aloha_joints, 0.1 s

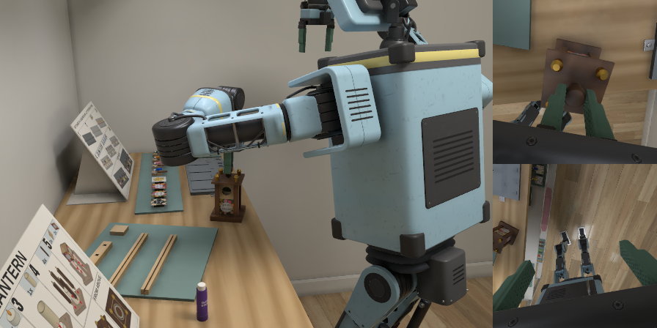R joints 134 23 -81 81 118 -115 67, 417 -113 491, 0 0 -100, 0 -100 0, 110. L joints 80 57 -68 123 82 -100 107, 382 260 155, 1 1 -100, 70 -71 0, 23. Torso joints 500. Base. Camera -634 963 578, 76 -57 -31, -60 -80 1
[1.404, 0.991, -1.186, 2.140, 1.423, -1.737, 1.872, 0.21, 2.347, 0.400, -1.406, 1.413, 2.067, -2.001, 1.169, 1.00, 0.500, 0.000, 0.000, 0.000]

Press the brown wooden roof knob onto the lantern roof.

[1.400, 0.992, -1.188, 2.140, 1.418, -1.732, 1.872, 0.00, 2.347, 0.400, -1.406, 1.413, 2.067, -2.001, 1.169, 1.00, 0.500, 0.000, 0.000, 0.000]
